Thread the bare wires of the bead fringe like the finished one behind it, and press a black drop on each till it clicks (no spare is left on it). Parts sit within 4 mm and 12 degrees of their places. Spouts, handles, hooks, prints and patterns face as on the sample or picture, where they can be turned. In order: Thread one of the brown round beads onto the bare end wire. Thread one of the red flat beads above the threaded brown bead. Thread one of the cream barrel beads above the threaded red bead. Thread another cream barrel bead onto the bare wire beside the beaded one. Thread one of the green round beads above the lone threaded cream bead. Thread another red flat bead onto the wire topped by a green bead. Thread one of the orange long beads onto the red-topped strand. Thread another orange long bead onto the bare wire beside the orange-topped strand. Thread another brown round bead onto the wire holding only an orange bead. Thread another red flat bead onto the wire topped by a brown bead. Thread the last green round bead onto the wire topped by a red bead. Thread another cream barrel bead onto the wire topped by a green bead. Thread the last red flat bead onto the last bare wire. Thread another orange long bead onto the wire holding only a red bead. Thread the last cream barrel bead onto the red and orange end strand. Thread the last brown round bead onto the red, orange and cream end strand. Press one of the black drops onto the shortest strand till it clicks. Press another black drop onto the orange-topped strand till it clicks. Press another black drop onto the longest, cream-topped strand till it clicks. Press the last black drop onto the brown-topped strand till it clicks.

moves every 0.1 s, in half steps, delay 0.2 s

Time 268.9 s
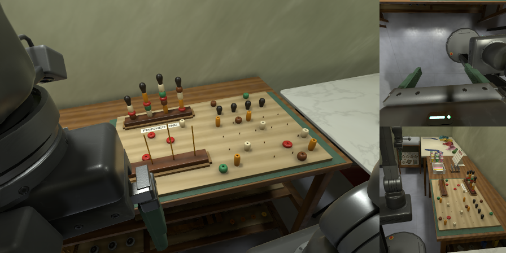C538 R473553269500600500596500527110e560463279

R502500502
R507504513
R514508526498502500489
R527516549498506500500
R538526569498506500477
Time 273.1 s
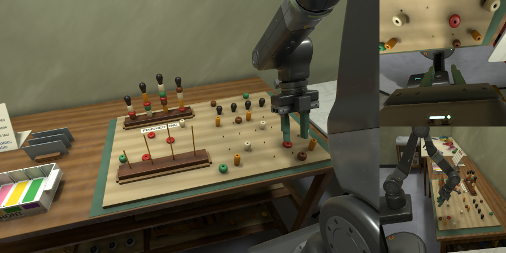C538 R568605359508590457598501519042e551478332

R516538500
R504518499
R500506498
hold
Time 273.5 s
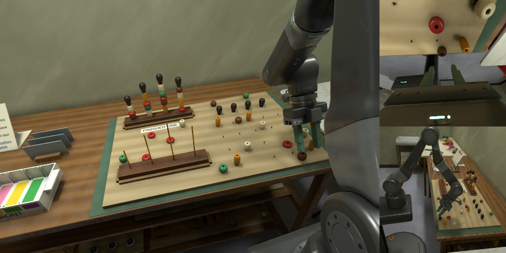C538 R578617360512587451597500524042e555486344

R500498498500500500500
hold
hold
hold
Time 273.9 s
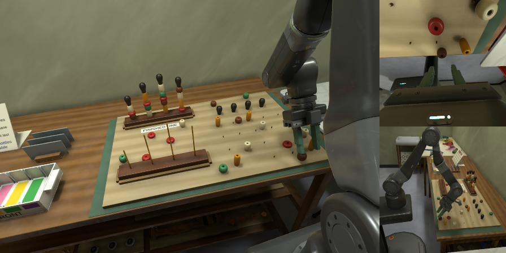C538 R578617360512587451597500524042e555487345

R498502502
R496508511
R495520515
R496534509
R498542502
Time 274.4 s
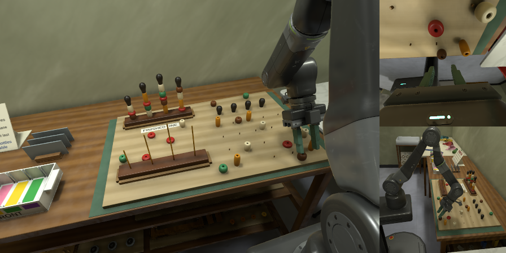C538 R578618361512587452597500524042e555488346

R500536500
R500524498
R500514498
R500506498500500500482
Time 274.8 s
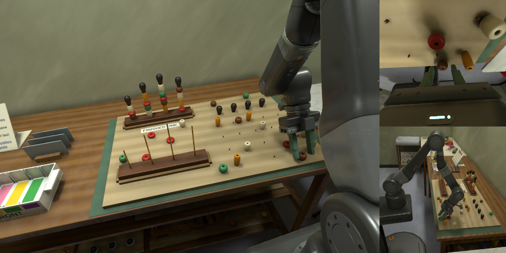C538 R577626363512586451597500524042e554493352

R500502498
hold
hold
hold
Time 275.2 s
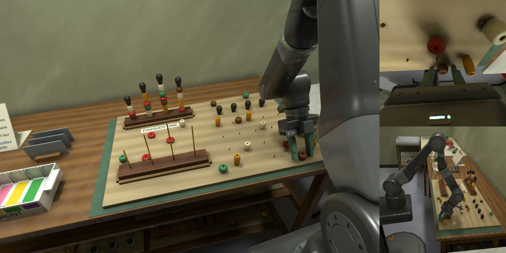C538 R577628363512586451597500524042e554495354

hold
hold
R500498498500500500496
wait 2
R500484498
R493468497
R468454495
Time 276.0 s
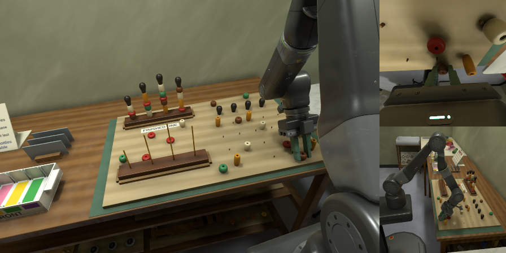C538 R577628363512586451597500524027e554495354

R441448493502502500500
R418452490
R405460489500504500500
R399468490
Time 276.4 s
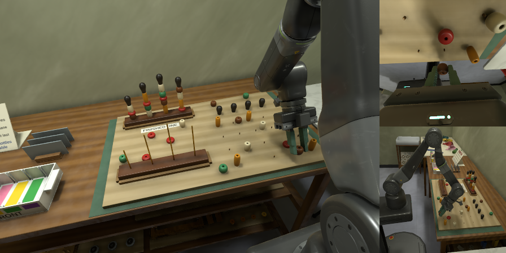C538 R571620362512587452597500524027e550488347

R397470488500504502500
R397472488
R397472488500504502500
R395472489
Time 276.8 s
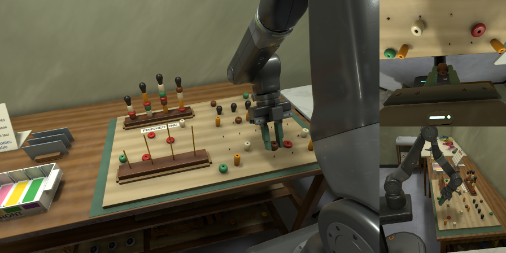C538 R549612360511587452598499522027e539483338

R395474489500504502500
R395474491
R397474490500504502500
R397474488
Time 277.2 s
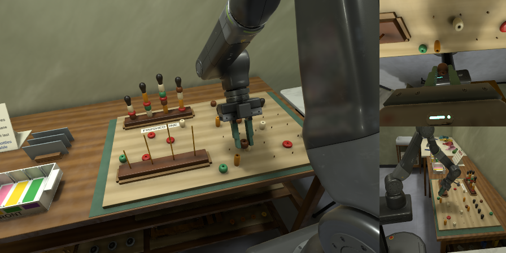C538 R527606358510587452598499520027e529481331

R395476489
R395478487500504500500
R396482486
R398486482
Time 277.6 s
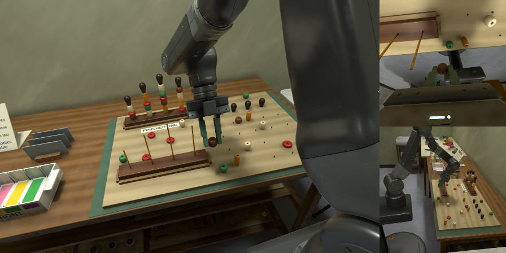C538 R504601356509587452598500518027e521481325

R398492482
R396496482
R396498484498500502500
R397502488
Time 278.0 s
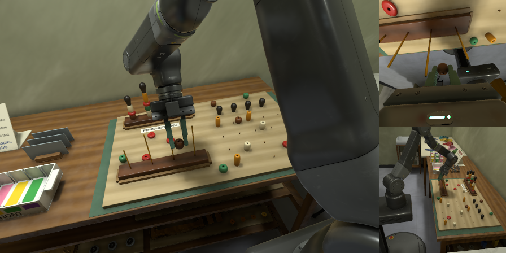C538 R481598353509587452599499517027e511483322

R399504496
R404504501498500500500
R415506507498498500500
R438506508
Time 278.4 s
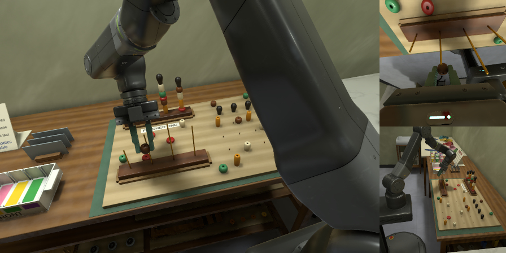C538 R457598351509587452599500517027e499490322

R464502506
R486498501
hold
R502498500
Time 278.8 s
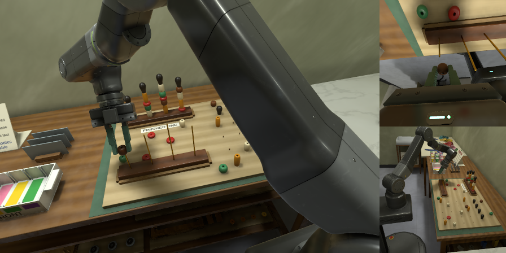C538 R443599353509587451598500518027e491497324

hold
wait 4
R505498497
hold
hold
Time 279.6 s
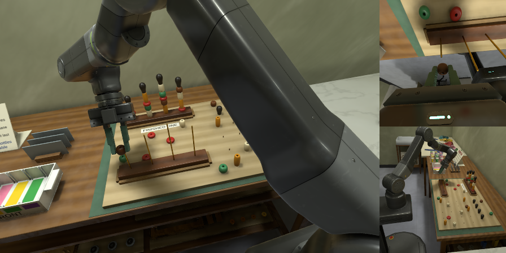C538 R442600353509587451598500518027e491498324

hold
R499498513
R497500525
R497504523
R499506515
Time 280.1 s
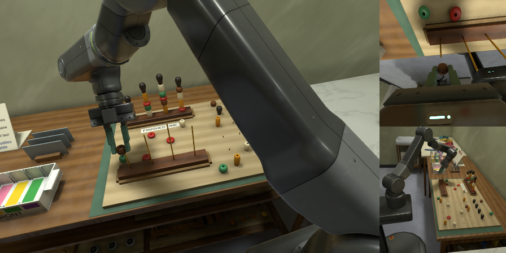C538 R442599354509587451598500518027e491498324

R501508506
R502510502
R502518500
R502528498
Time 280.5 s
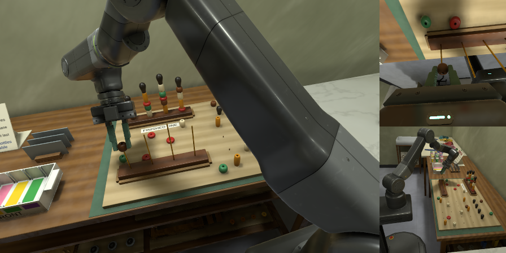C538 R442601358509587451598500518027e489501327

R502546498
R502560498
R504568499
R504564499
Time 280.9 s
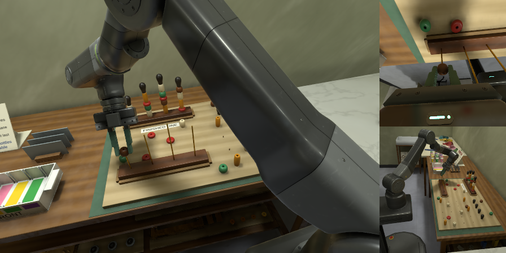C538 R442608358509587451598500518027e487504329

R504542499
R502518500500500502512
R502504498
R502500498500500500500
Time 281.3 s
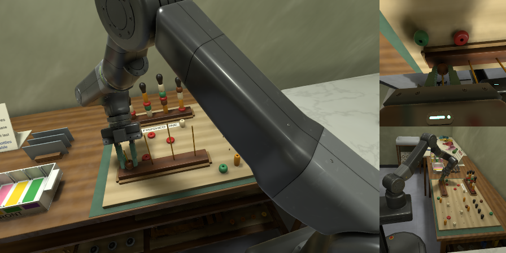C538 R442621358509587451598500518027e484510332

hold
hold
hold
hold
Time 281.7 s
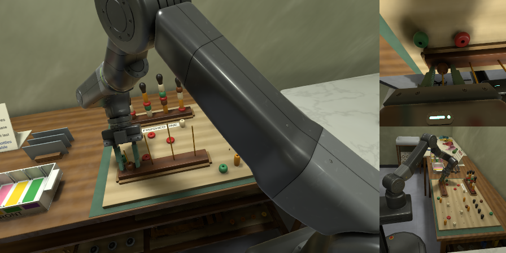C538 R442622358509587451598500518039e483511332

hold
R502494502500500500507
R502484508
R502476518
R505472530
R517478541
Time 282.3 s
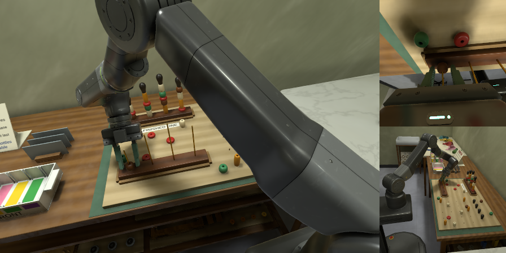C538 R442620358509587451598500518039e484511332

R534492552
R540508550
R537524539
R526530523
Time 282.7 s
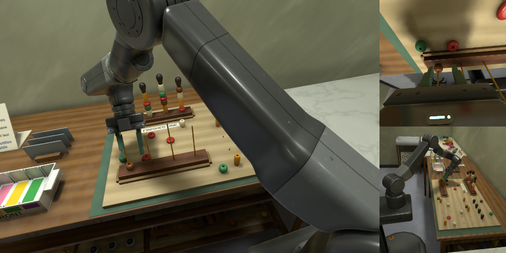C538 R445616367509587451598500518046e487511336

R512528510
R505516503
hold
hold
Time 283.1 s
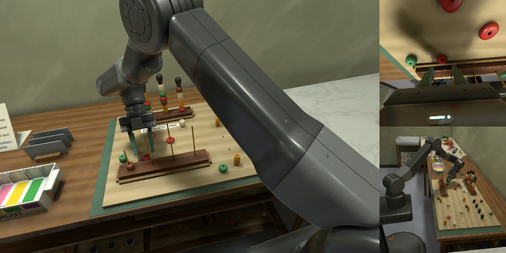C538 R450622373509586450598500518046e488515341

hold
R502508498
R502522498
R502526498
R502520498
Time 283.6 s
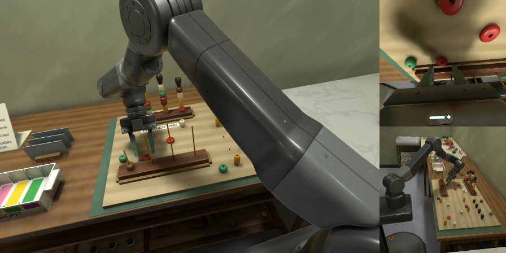C538 R450624373509587451598500518046e487516341

R502510498500500500482
hold
hold
hold
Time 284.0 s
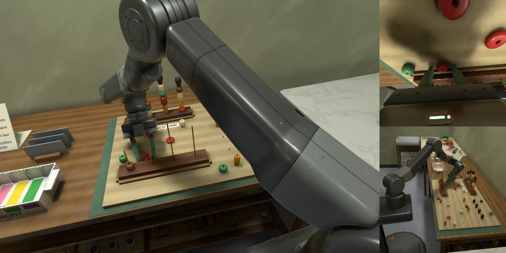C538 R450629373509586451598500518046e486519342

hold
hold
R502486500500500500496
R502472498
R496448493
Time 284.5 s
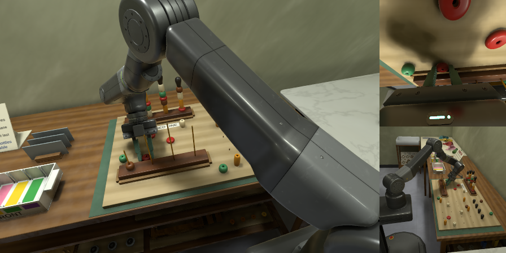C538 R450628373509586450598500518031e486519342

R487428487
R478418476
R473418469
R472426465
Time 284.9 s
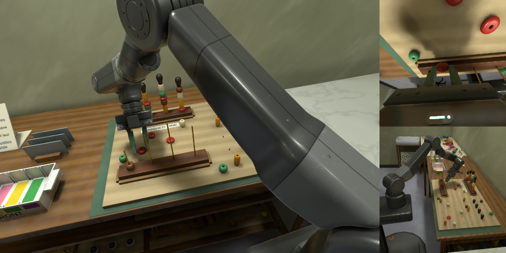C538 R448616371509587451598500518031e488513339

R474438467
R482458473
R490474482
R498488490
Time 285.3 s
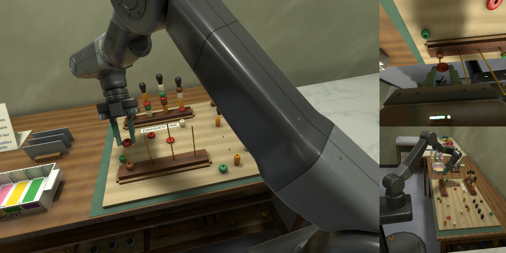C538 R442602364509587451598500518031e489505332

hold
hold
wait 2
R505500485
R506502472500500502500
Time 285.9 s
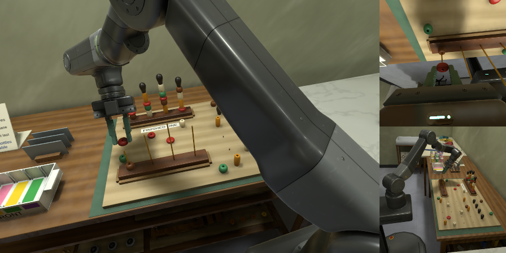C538 R441600363509586450598500518031e489503330

R506502472
R506506482
R504508491
R502512498
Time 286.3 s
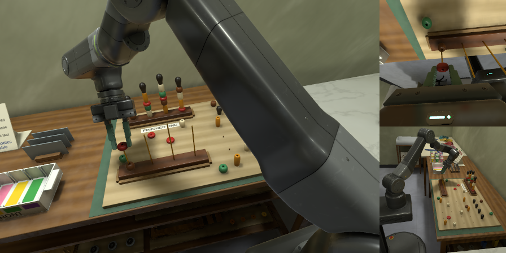C538 R442600358509587451598500518031e490501328

R502518500
R502530500
R502552498
R502566498
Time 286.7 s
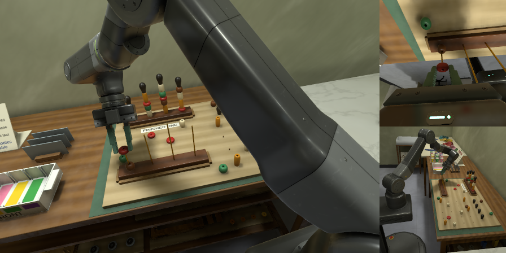C538 R442604358509586450598500518031e489502328

R502550500
R504522499502500500512
R504506499
hold
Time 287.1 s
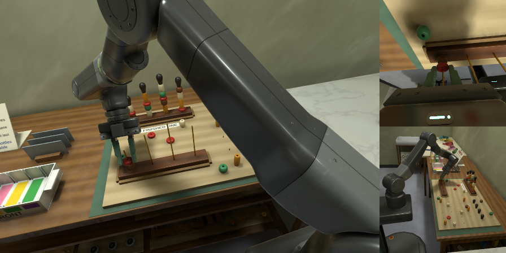C538 R441616358509586450598500518031e485508330

hold
hold
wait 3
R500490502
R500480508
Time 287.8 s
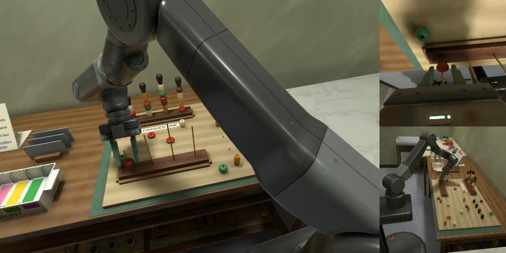C538 R442616358509587451598500518043e485508330

R508470525502504502500
R520466545505510503500
R535470564509518502500
R548480575513524501500
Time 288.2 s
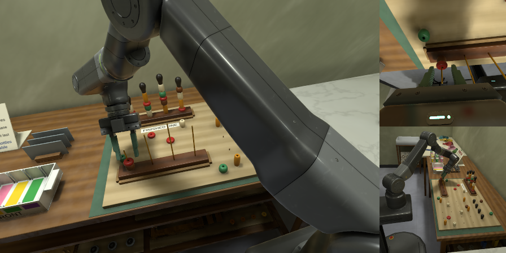C538 R442612362507587452599500516043e486507331

R557492579516528500494
R561498581518530500500
R561500581518530498500
R561502581516530498500
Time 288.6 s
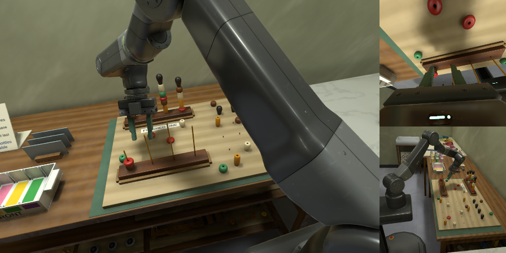C538 R453609378498592460600500497043e495503336

R561504581516530496500
R563506580518530496500
R561508579518530496500
R561512579517530494500
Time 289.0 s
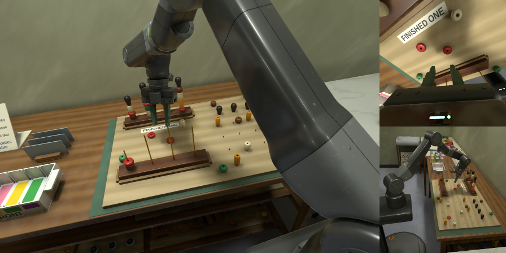C538 R466610396493596473597500474037e504501342

R554520574515526493500
R542532560511520495500
R527536539507514496500
R514530517
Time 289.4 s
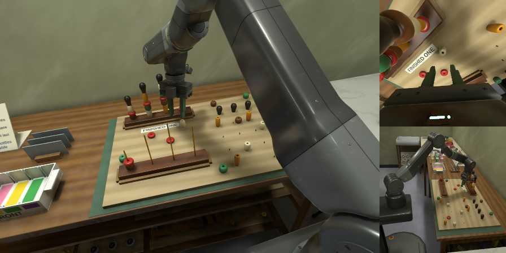C538 R478614413492599485589500455037e509503348

R503520503
R502508498
hold
hold
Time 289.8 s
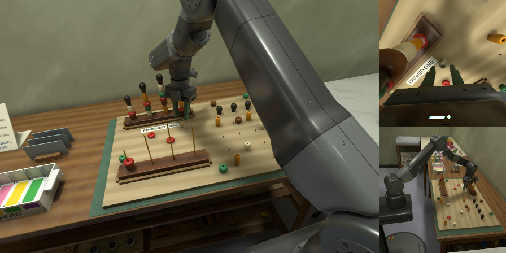C538 R481620417493599488587500451037e510507352

hold
R500508498
R500524498
R502534498
R502534498
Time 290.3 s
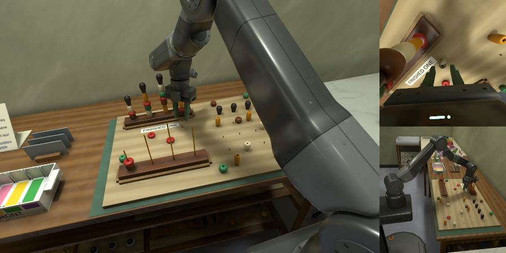C538 R481620417493599488587500451037e509508352

R502528498
R502518498
R502506498502500500482
hold
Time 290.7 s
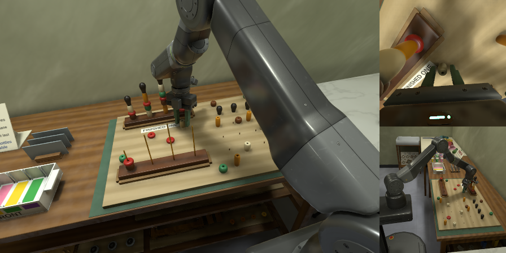C538 R481628417493599488587500451037e508512355

hold
hold
hold
hold
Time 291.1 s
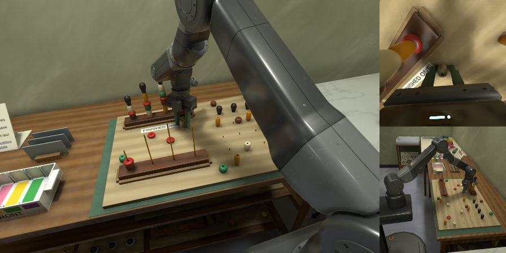C538 R481629416493599488587500451036e508512355

hold
R502500500500500502496
hold
hold
R502484498
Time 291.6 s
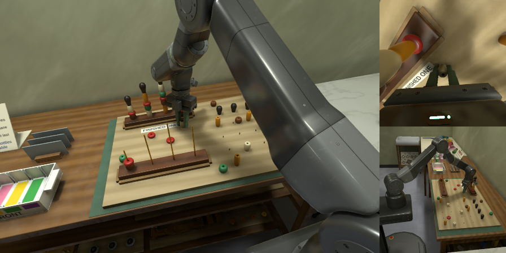C538 R481629416493599488587500451022e508512355

R498466492500498500500
R484448473500492500500
R468442450500484498500
R453446429500476498500
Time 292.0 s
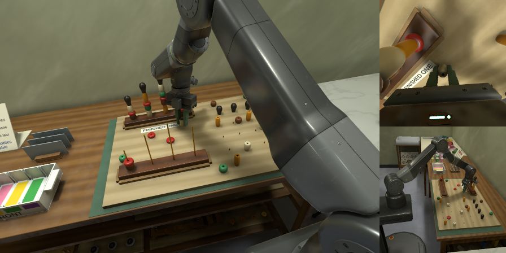C538 R480626416493599488587501451022e508510353

R445456418500470500500
R439462413498468500500
R439466413498468500500
R441468413498470500500
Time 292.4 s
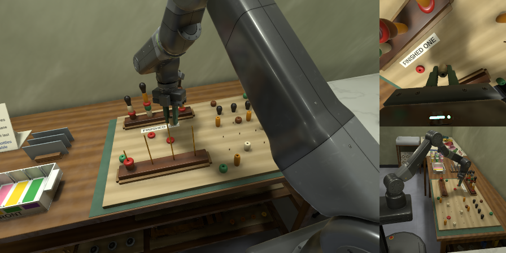C538 R471615402496599488594500467022e505500342

R441468413500470500500
R439468413500468502500
R441468413498468502500
R445468418498470500500
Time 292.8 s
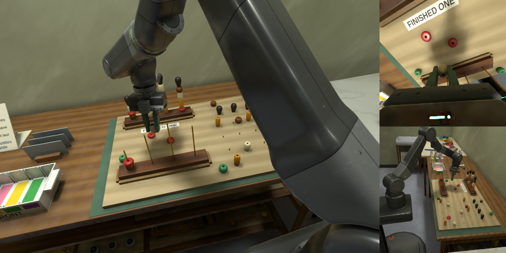C538 R457608384499599487599500490022e500494329

R450472425500474500500
R463480445500480500500
R478488466500488500500
R493494485
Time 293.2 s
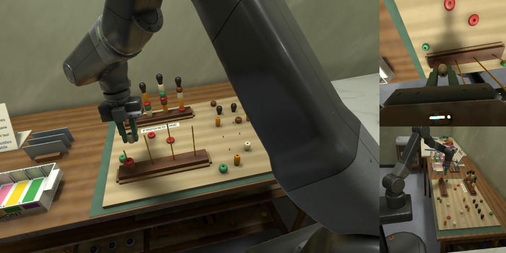C538 R444601366502599486599500512022e496490318

hold
R502498500
hold
hold
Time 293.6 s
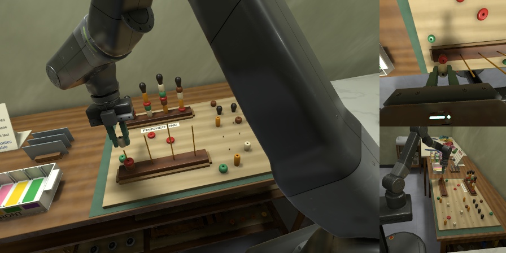C538 R441600361503599487598500518022e495490315

hold
R504498491500498500500
R507500484
R505502485
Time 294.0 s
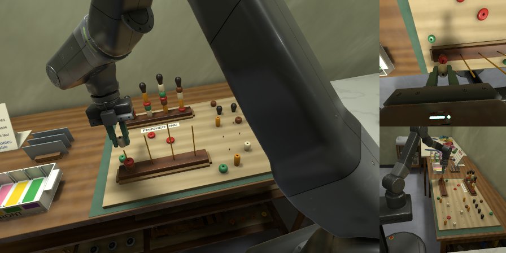C538 R441600361503599486598500518022e495490315

R504506489
R503508493
R502512498
R502518500
